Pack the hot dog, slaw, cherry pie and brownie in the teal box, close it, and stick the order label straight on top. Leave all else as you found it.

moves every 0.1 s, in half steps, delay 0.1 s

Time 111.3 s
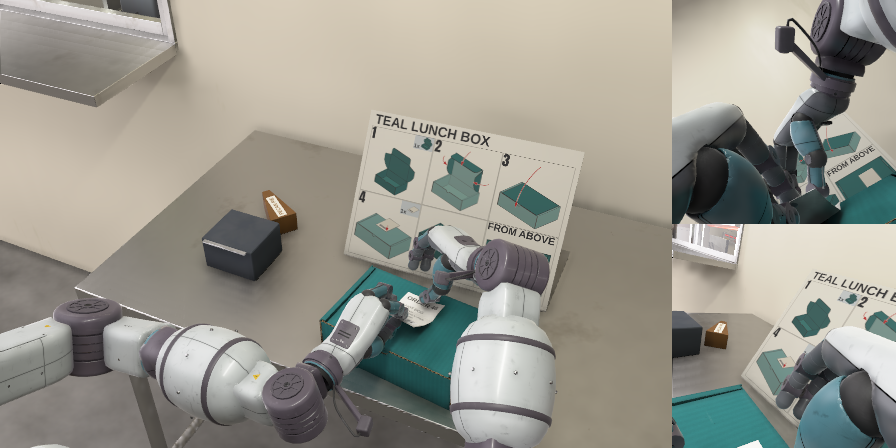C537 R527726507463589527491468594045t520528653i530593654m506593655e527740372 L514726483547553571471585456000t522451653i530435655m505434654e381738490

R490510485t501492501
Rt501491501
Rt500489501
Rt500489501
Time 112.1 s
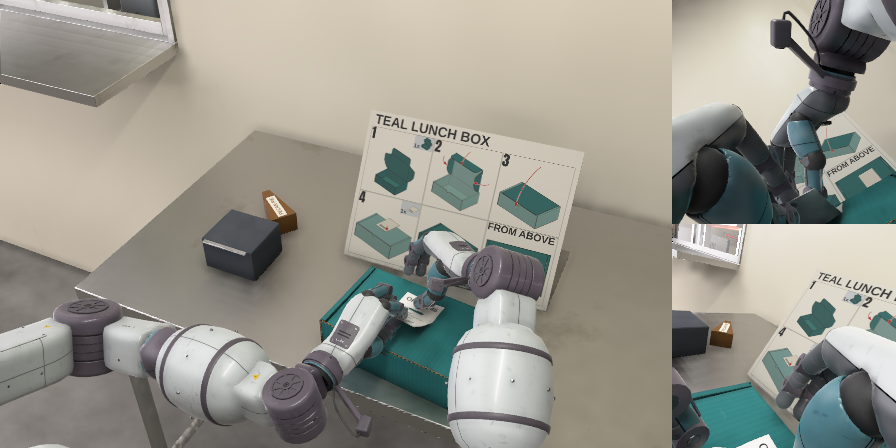C537 R525727505463589527491468594046t522527653i530593654m506593655e528740370 L513726482547553571471585456000t522451653i530435654m505434654e381738490

Rt499486501 L510500513479502516500t500501500i500499500m500499500e510450515
Rt499485501 L511500514472502520500t500501500i500499500m500498500e514440517
Rt498485501 L509504508468500521500t500503500i500497500m500497500e514442514
L507502504468500521500t500507500i500492500m500493500e516442513
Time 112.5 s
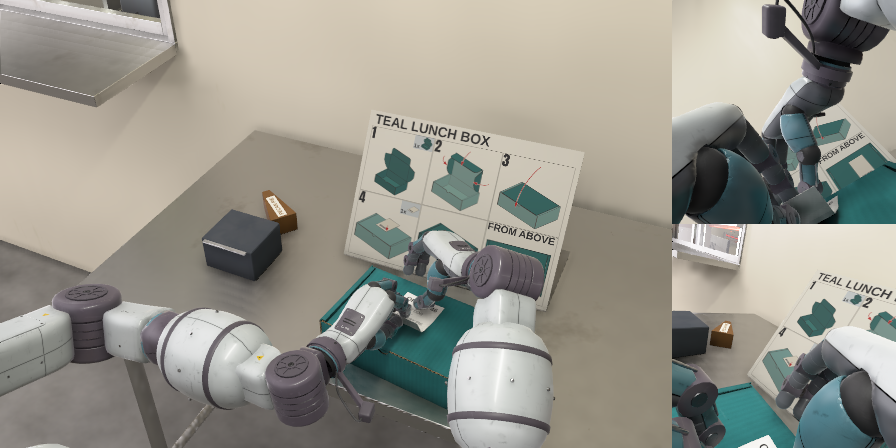C537 R525727505463589527491468594048t522525653i530593654m506593655e528740370 L515726484542565563464576446000t522453653i530433655m505432654e382730492

Rt498485501 L506498503468500521500t500513500i500489500m500491500e513440513
Rt498485501 L503502500469500520500t501513501m500493501e509442511
L501502499472500517500t501512501e507444510
Rt497485500 L500500497477502514500e506454508
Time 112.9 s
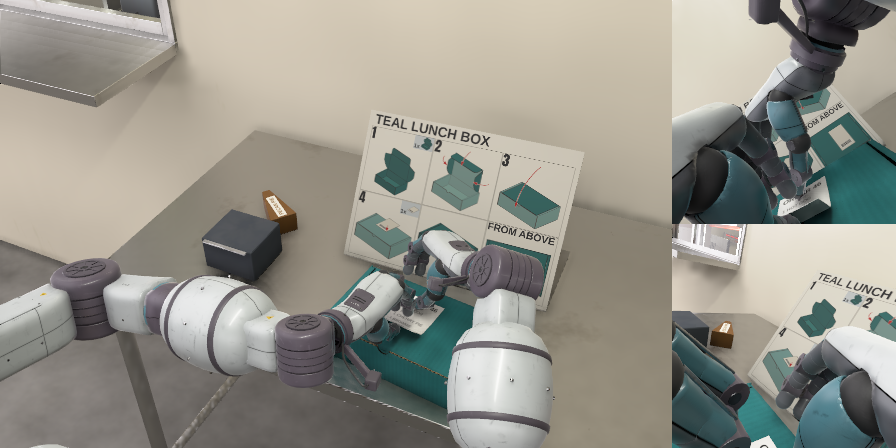C537 R525726505463589527491468594049t522524653i530593654m506593655e528740370 L515727484531583547454556431020t521464653i530423655m505423654e385718495

L500498494483502511500e501466507
L497496492490500507500t501502500e501470504
Rt495490500 L494496489493500504500t501501500e501472504
R500514500t494493500 L493498487t500500501e500474506
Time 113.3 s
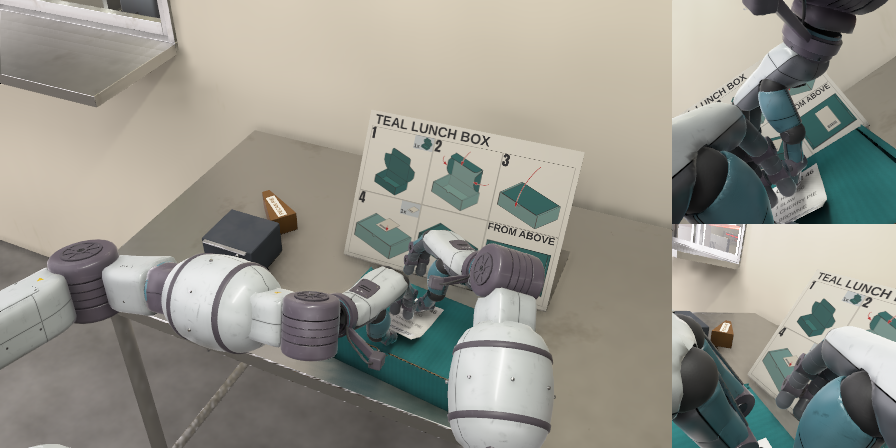C537 R525726505463589526491469594055t524518653i530593654m506593655e528740370 L514728483524590537450544425025t522468653i530422655m505422655e386710496

Rt493495500 L491498486t499500501e497474506
Rt492496500 L494498489t499500501e500480503
Rt491498500 Lt499497500e499492501
Rt491499500 Lt500495499
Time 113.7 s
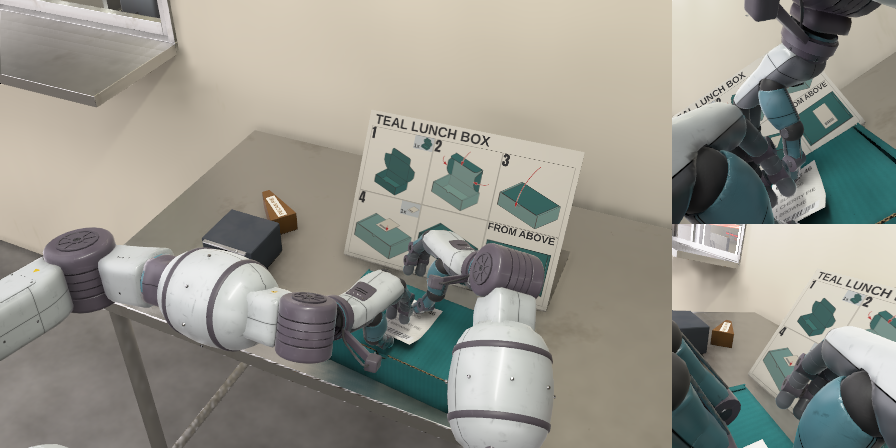C537 R525726505463589526491469595056t524516653i530593654m506593655e528740370 L513727481524590535450543425025t522467654i530422655m505422655e385705497

Rt491500500
Rt491501500
Rt491502500
Rt491502500
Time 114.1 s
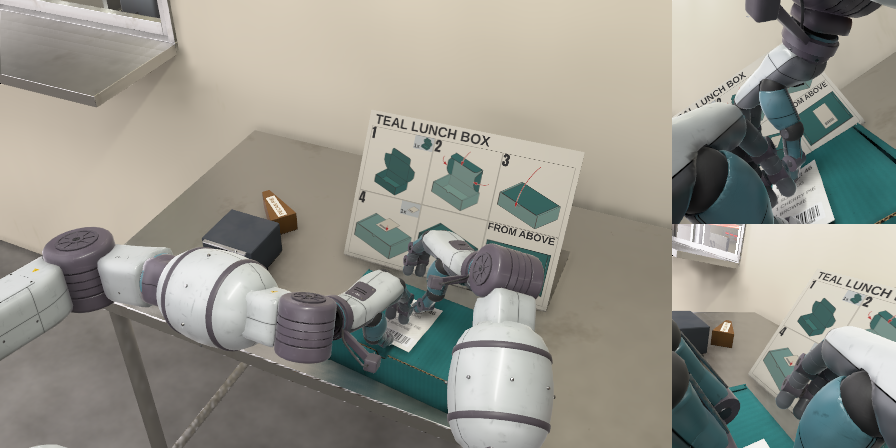C537 R525726504463589526491469595055t523518654i530593654m506593655e528740370 L513728481524591535449542425021t522463653i530422655m505422655e385705497

Rt491503499 L503504506
Rt490503499
Rt491503499
Rt492502499
Rt492502499
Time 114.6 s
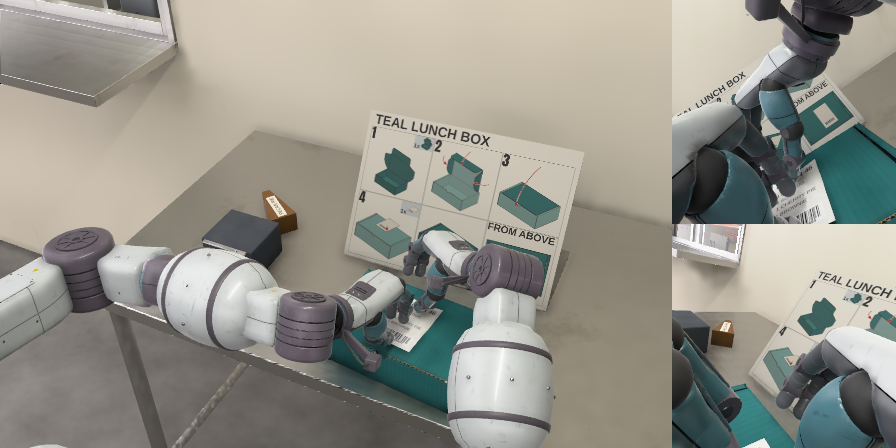C537 R525726504463589526491469595052t521521654i530593654m506593655e528740370 L513728481524591535449542425020t522463653i530422655m505422655e385705497

Rt492502499 L497504497e496490504
Rt493501499 L484504485500502500500e490472510
L467502471500504500500e480452517
Rt494500500 L450500457500504500500e475438520
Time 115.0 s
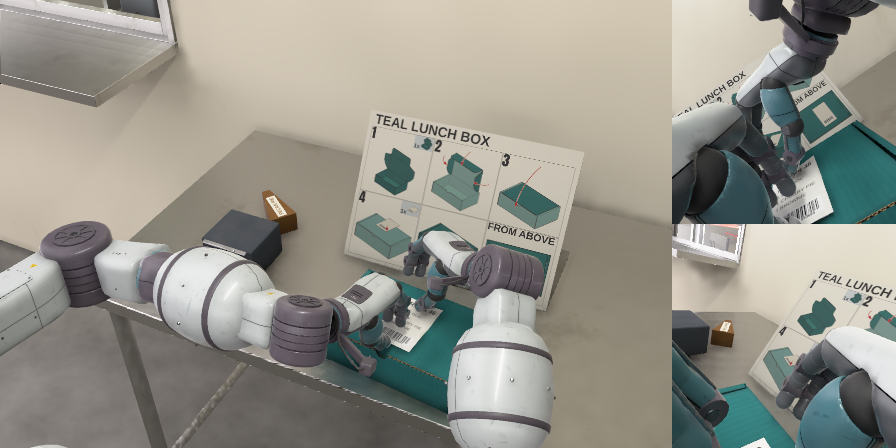C537 R525726504463589526491469595049t520524653i530593654m506593655e528740370 L510728479524590535449543425020t522463653i530422655m505422655e384703498

L440512450499506501500e473460519
Rt495499500 L437530447499506501500e475498514
R501512501503498500500t496499500 L449552455e479528510
R500512494503496500500t497498500 L469568475499502501500e489536503
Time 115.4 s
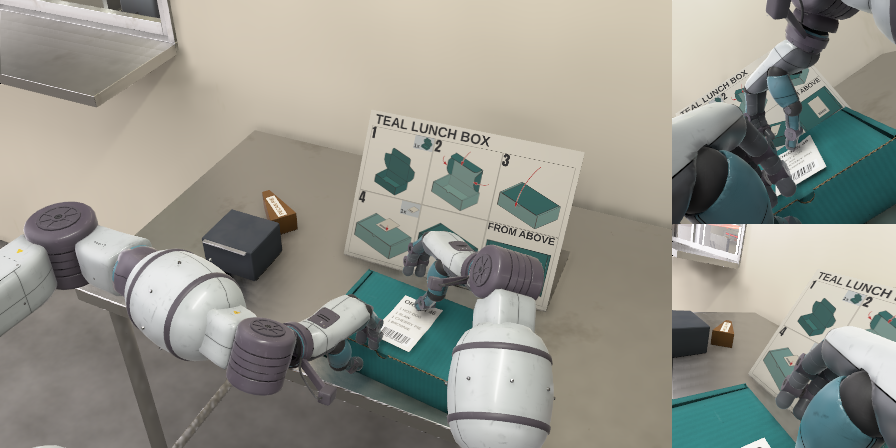C537 R525726504463589526491469594048t519524653i530593654m506593655e528740370 L498731468526590534446543428020t522463653i530422655m505422655e379696502

R496512487 L490568493e496534499
R491510480501498501500t498496500 L503554506
R484510473t500493501 L507532510
R479508465t501491501
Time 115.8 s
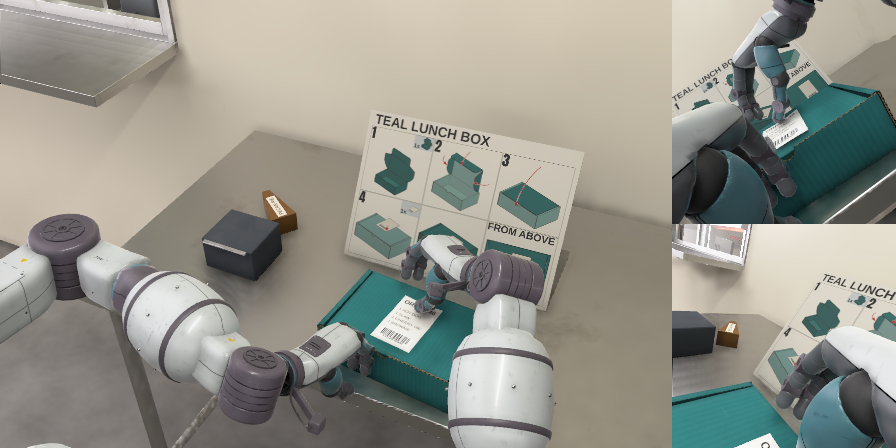C537 R524727502463589526489468594044t517529652i530593654m506593655e528740367 L496743467526590534446543428020t522463653i530422655m505422655e377702502

R476508459t502490502 L501504501
R474508458t503489502 Lm501498500
R474510458t503488502
R471510458t503488501
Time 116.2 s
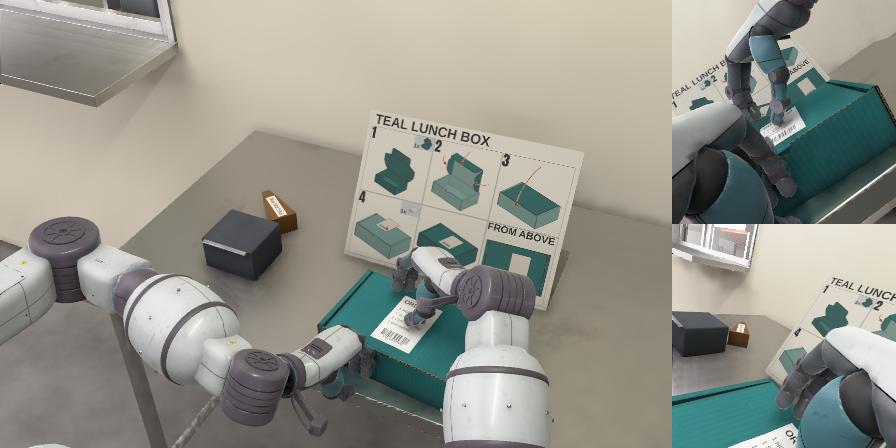C537 R519727494463589527489467594046t519526653i530593654m506593655e528740358 L496744467526590534446543428020t522463653i530422655m506423654e377704502

R474510461t502488501 Lm500498500
R479510465
R484502473 L496498496m500498501
R491484486 L483494486m500497501
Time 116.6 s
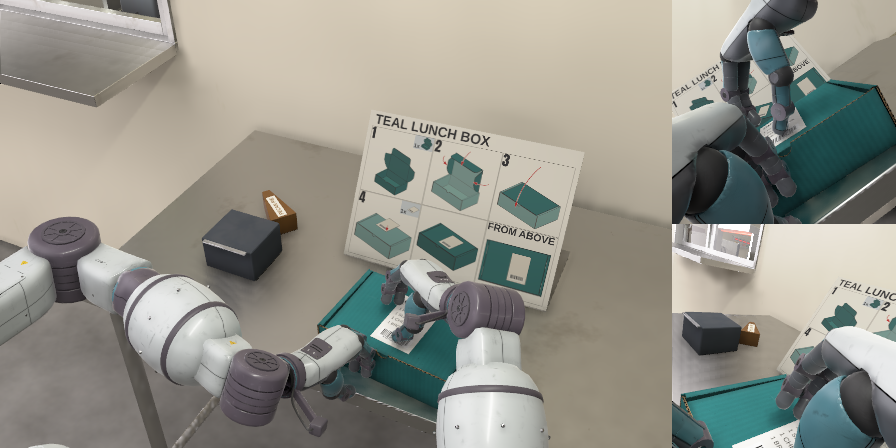C537 R514727486463589526489468594050t522523654i530593654m506593655e528740349 L496744467526590534446543428020t522463653i530422655m506423654e377704502

R503464491t500492500 L463486483m500499500e486490509
R521446484t500501499 L442476491501502501500m500501500e468482519
R544440470t500507499 L422466505501504501500e439478530
R566444453 L408460519e418476537
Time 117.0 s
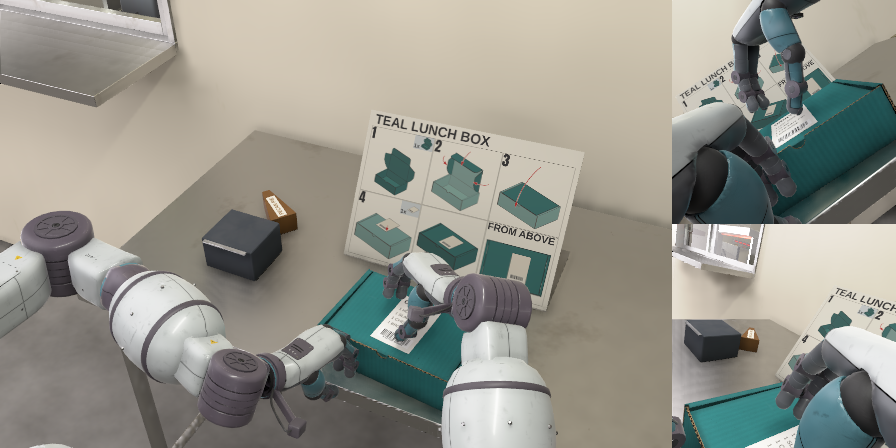C537 R516719483462589526489467594057t522516654i530593654m506593655e530737348 L487741465526590534445543428021t522463653i530422655m506421655e374702504

R583450444t499505500 L400454533499504501500e398472540
R589456441 L398456538499506501500e387474538
R582460446 L406458536e391474531
R569464453 L418464529499504501500e407478521
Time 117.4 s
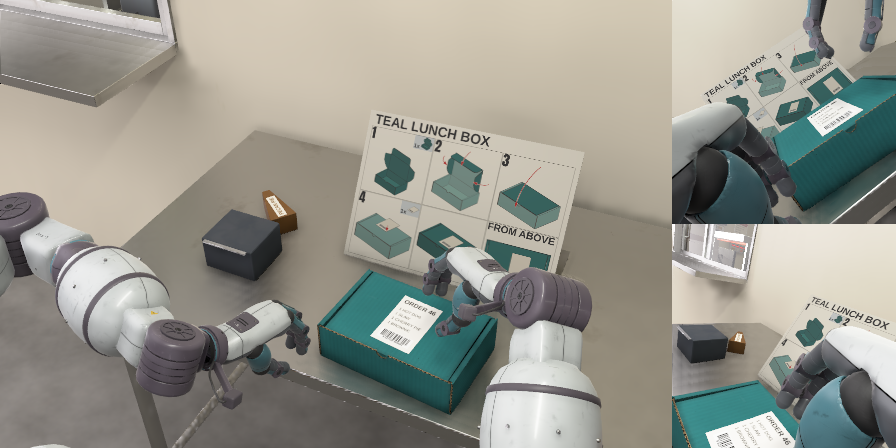C537 R534708471462589527489467594050t521522653i530593654m506593655e532728341 L465731472528590533442543431020t522463653i530422655m506422655e348696514

R556472463 L435470523e420480516
R544480473 L452480517500502503500
R528488483 L470486513501502501500
R514496491
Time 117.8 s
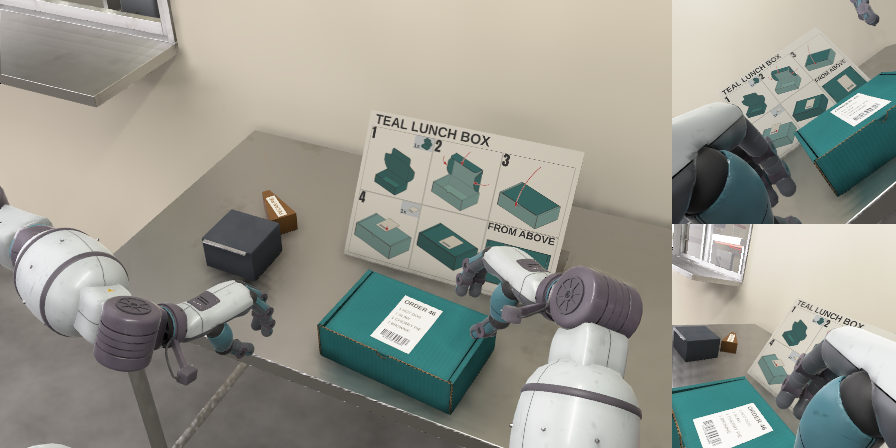C537 R543703465462589527489467594050t521523653i530593654m506593655e533725339 L455726476528591532441543432020t522463653i530422655m506422655e337693516

L497498503
hold
hold
hold
hold
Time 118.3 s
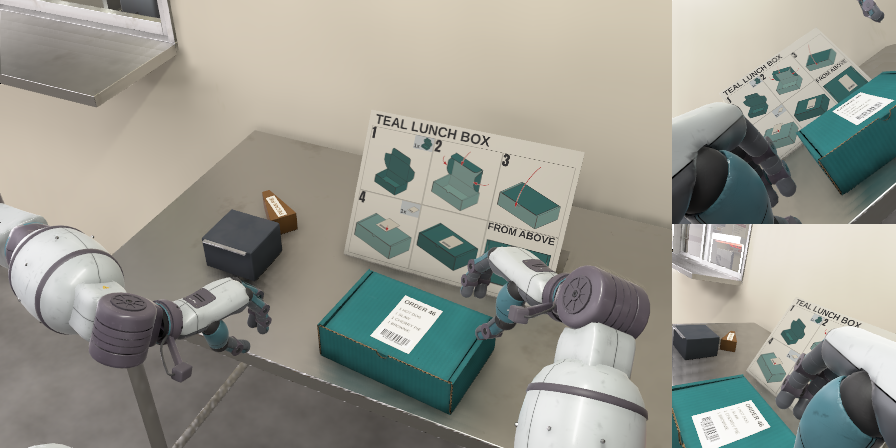C537 R544703464462589526489468594050t521523653i530593654m506593655e533724339 L454725476528590532440543432020t522463653i530422655m506422655e335693516

R499500499 L499500499
L497498497
R500498500
hold
hold
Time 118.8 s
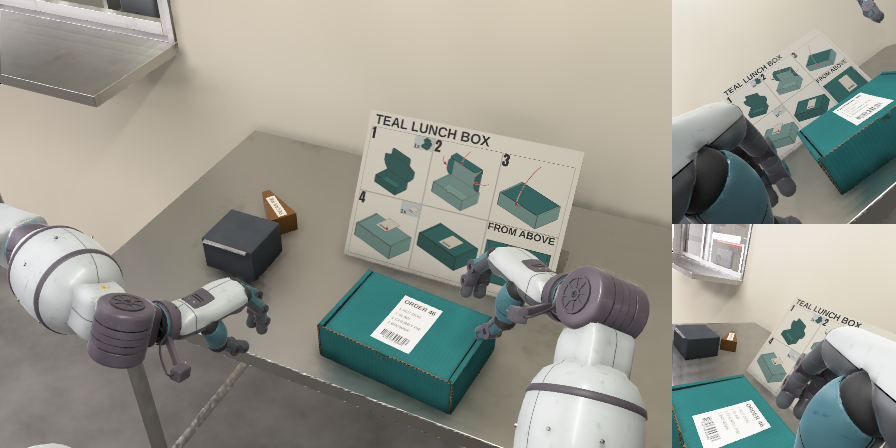C537 R544703464463589526489468594050t521523653i530593654m506593655e533724339 L454725476528590532440543432020t522463653i530422655m506422655e335692516

R490506516 Lt499501500i500498500m500498500
R479512536 Lt499505500i500495500m500495500
R469520557 Lt500508500i500492500m500492500
R462526572 Lt500510500i500490500m500490500
